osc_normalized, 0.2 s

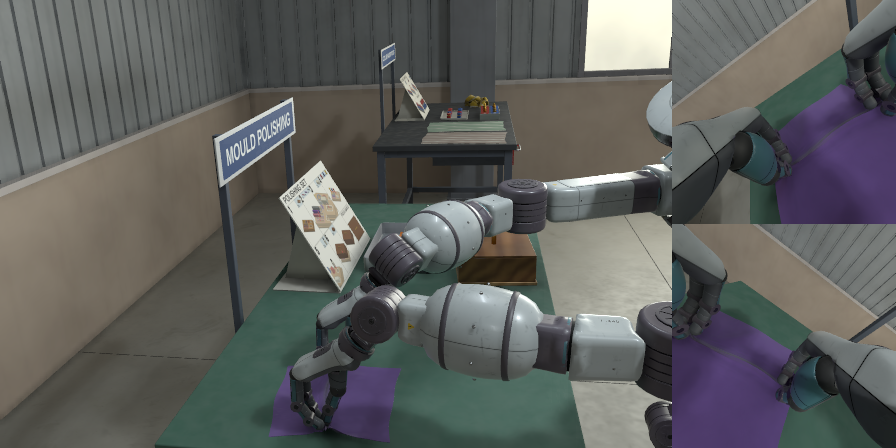R 914 355 24, 0 0 -100, 100 3 0, 0, tips 22 52 153, 30 77 155, 6 65 154. L 911 547 23, 1 0 -100, -100 -2 -1, 0, tips 22 -53 153, 30 -70 154, 6 -62 154. Base. Camera 627 1549 733, 22 -92 -31, -98 -21 -6

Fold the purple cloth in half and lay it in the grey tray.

[-0.001, 0.002, 0.013, 0.000, 0.000, 0.000, 0.76, -0.001, -0.040, -0.001, 0.000, 0.041, 0.002, 0.000, 0.045, -0.002, -0.005, -0.004, 0.020, 0.000, 0.000, 0.000, 0.87, -0.018, 0.218, 0.056, 0.006, -0.164, 0.038, -0.004, -0.156, 0.024, 0.000, 0.000, 0.000]
